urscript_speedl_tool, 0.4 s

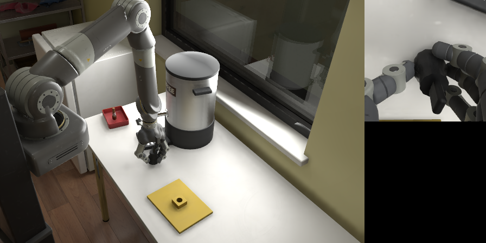R -101 1126 1209, 2 100 -2, 82 -1 57, 37, tips 0 -24 173, 30 17 174, 0 36 178, -30 18 174. Camera 1163, 2 61 79, 100 -3 0

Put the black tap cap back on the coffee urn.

speedl(in_tool([0.041, -0.015, -0.189, 0.01, -0.18, -1.55]), a=5)
rq_move(218)
set_thumb([0.000, -0.005, 0.003])
set_index([0.000, 0.000, 0.000])
set_middle([0.000, 0.003, 0.002])
set_ring([0.000, 0.000, 0.000])
